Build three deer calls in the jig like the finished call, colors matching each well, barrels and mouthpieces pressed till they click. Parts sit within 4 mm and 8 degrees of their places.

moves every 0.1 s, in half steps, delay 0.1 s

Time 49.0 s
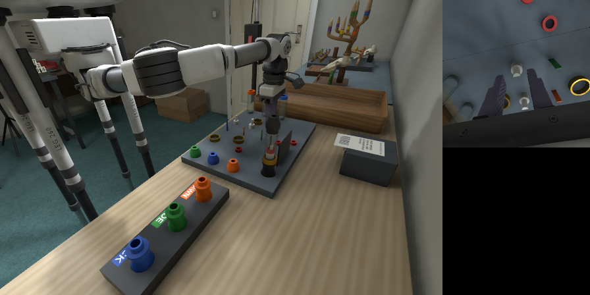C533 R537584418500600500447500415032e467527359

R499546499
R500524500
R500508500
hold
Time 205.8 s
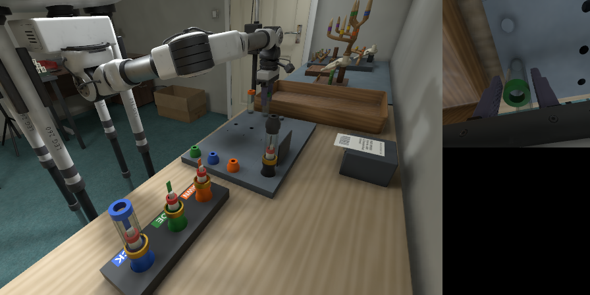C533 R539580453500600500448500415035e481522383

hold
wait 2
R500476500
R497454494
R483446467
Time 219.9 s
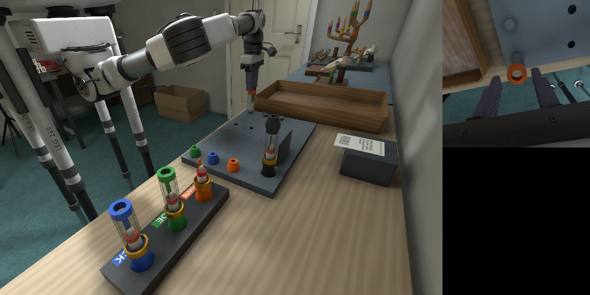C533 R525568462499600500447500415044e479515384

R499528499
R499554499499500499500
R499560499
R500548500
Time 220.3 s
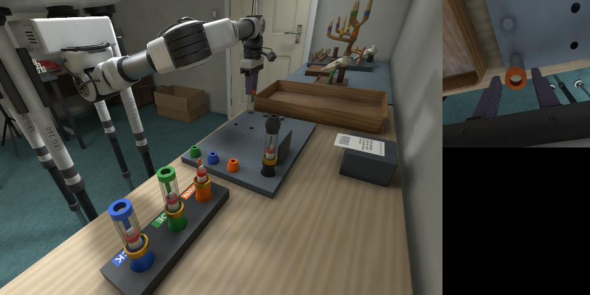C533 R525573462499600500448500415044e479518383

R500528500
hold
hold
R500500500500500500473
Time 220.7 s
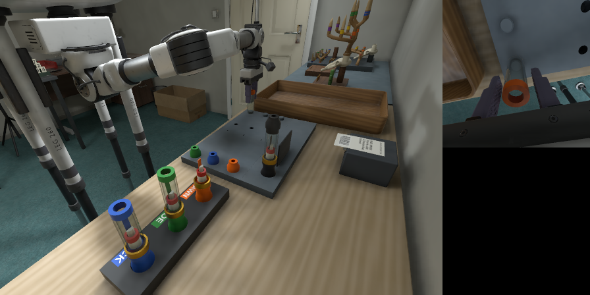C533 R525580462500600500447500415044e480521383

hold
R500502500
hold
hold
hold
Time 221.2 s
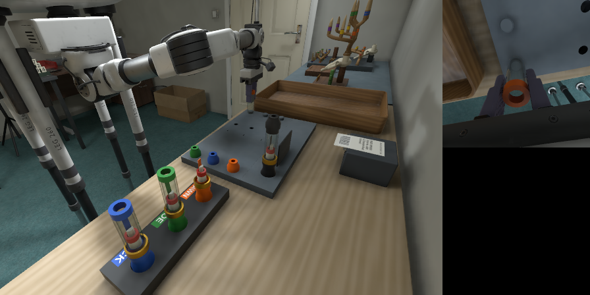C533 R525580462500600500447500415030e480521383

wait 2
R500476500
R497452494
R488444465
R478452431
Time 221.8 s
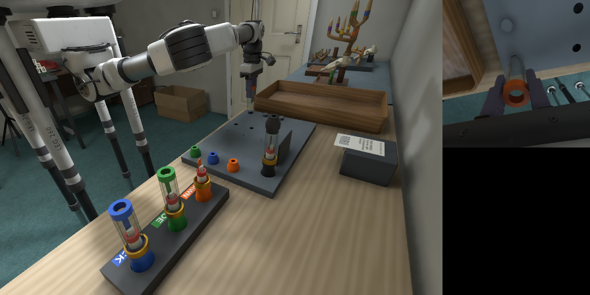C533 R524574461500600500448500415030e479519383

R471460408
R467466401
R464470400
R465472399500500500500
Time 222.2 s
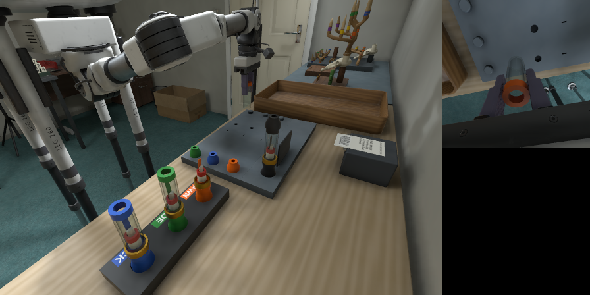C533 R518565441500600500447500415030e469514367

R467474398
R467476398
R467478398
R465478399
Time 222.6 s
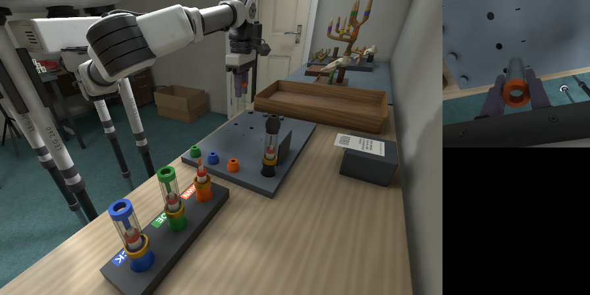C533 R511560419501600500447501415030e455513352

R465478399
R466480396
R466480396
R467480398
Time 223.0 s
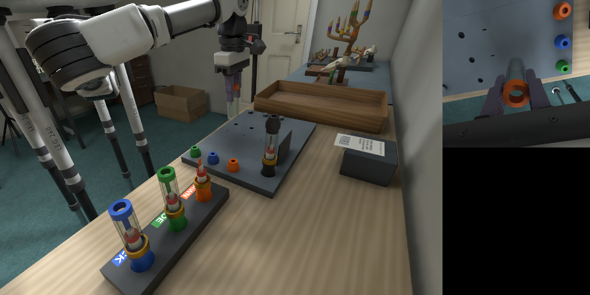C533 R504555397501600500447501415030e438515340

R467480398
R467480398e426504475
R464480398e420486483
R464482398e420474492
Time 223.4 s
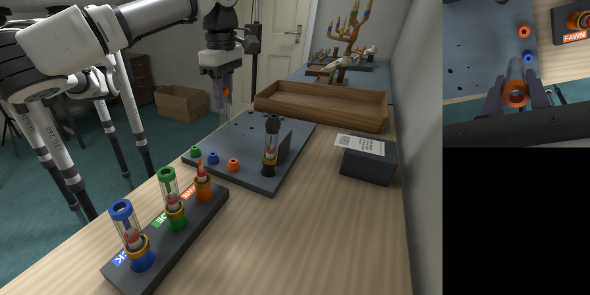C533 R498551375501600500448501415030e422517333

R466484396e428488492
R467488398e441506491
R468494399e448508493
R471500408e446486503
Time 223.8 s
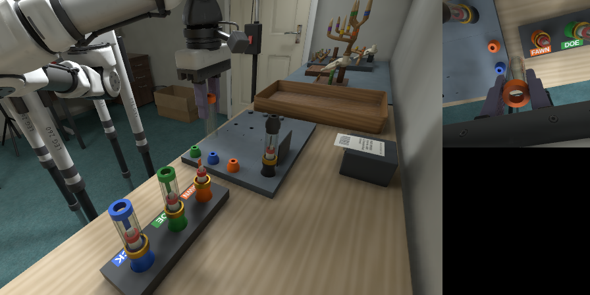C533 R490548352501600501447501415030e407515331

R476516432e457488504
R484534458e473508497
R494546478
R499548493
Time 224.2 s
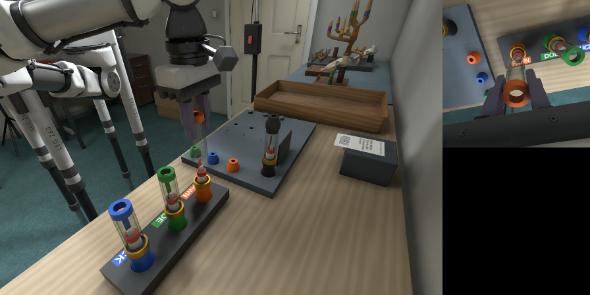C533 R486553339500600500447500415030e398514330

R500530500
hold
hold
hold
R499504501
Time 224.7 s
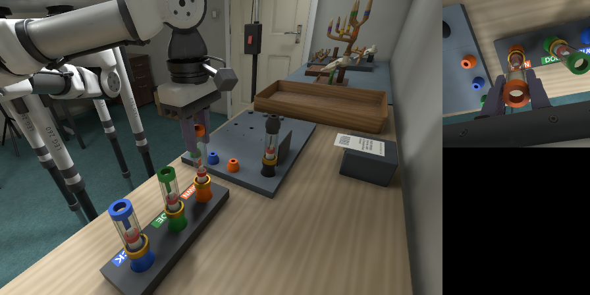C533 R486558339500600500447500415030e397518329

R499508501
R499518501
R500528500
R500530500
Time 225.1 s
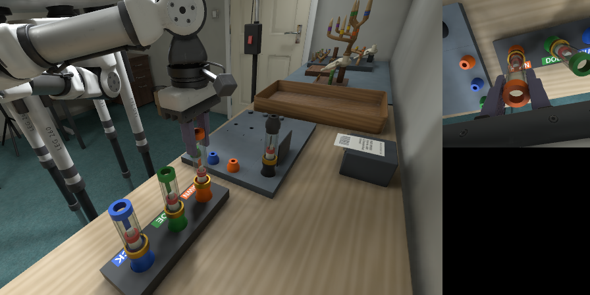C533 R486561339500600500447500415030e397519329

R500526500
R499514501
hold
hold
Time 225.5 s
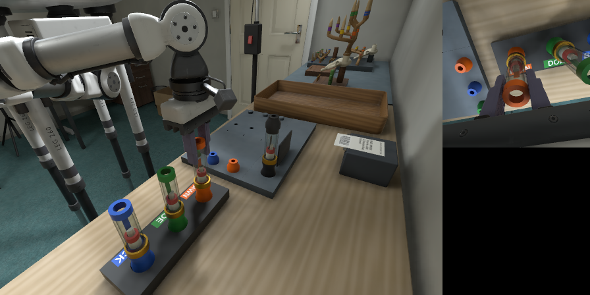C533 R486565339500600500447500415030e396521328

hold
R500502500
R500506500
R500508500
R501508499
R500508500
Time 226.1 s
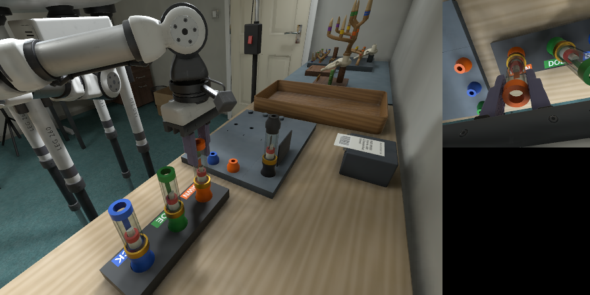C533 R486566339500600500447500415030e396522328

hold
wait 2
R500508500
R500512500
R500516500
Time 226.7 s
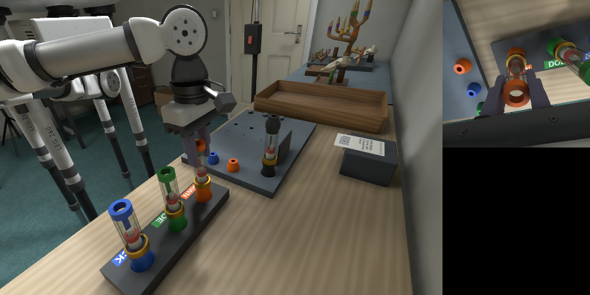C533 R486567339501600500447500415030e396522328

R500520500
R500520500
R500524500
R501528499
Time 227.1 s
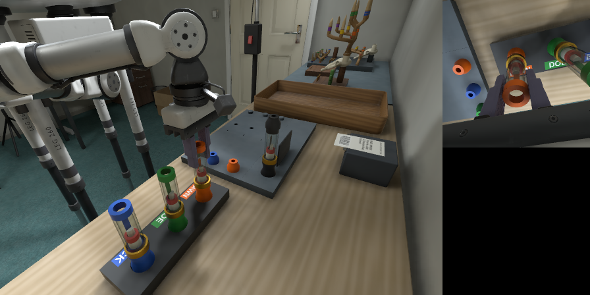C533 R486568339501600499447500415030e396522328

R501532499
R501536499
R500534500
R500538500
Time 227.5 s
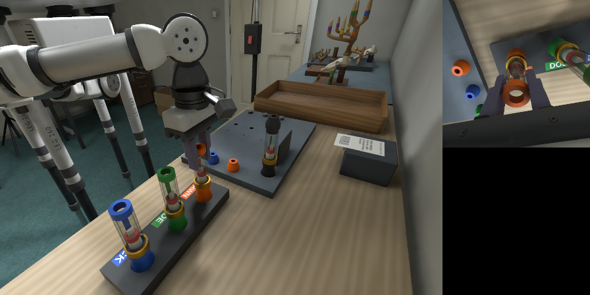C533 R486569339501600500447500415030e396523328

R500544500
R503504497500500500500
R501504499501500501500
hold
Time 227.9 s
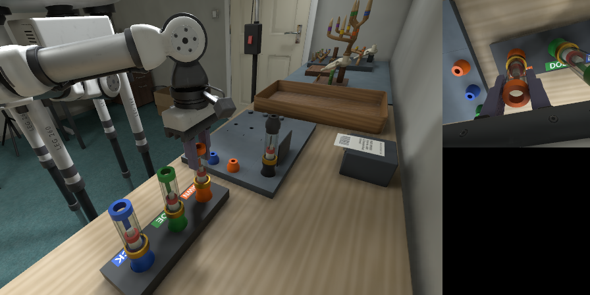C533 R486569339501600499447500415030e396523328

hold
hold
hold
R500500500
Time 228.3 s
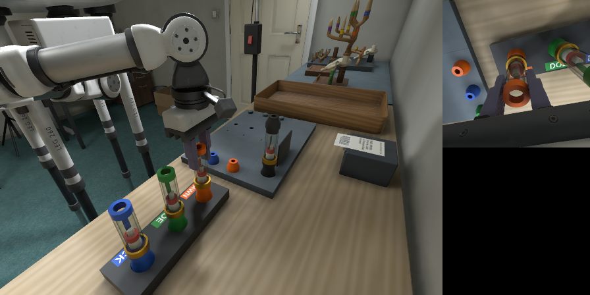C533 R486569339501600500447500415030e396523328

hold
hold
hold
R500500500500500500514
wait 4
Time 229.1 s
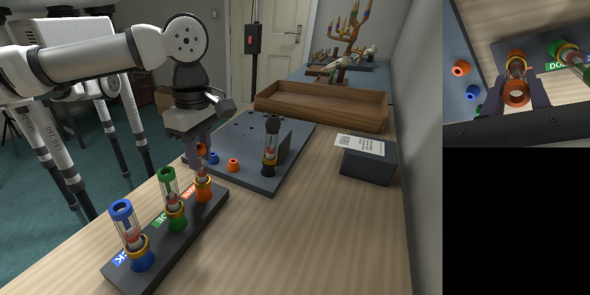C533 R486569339501600500447500415037e396523328

hold
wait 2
R500472500
R499442501500500500504
R500430508
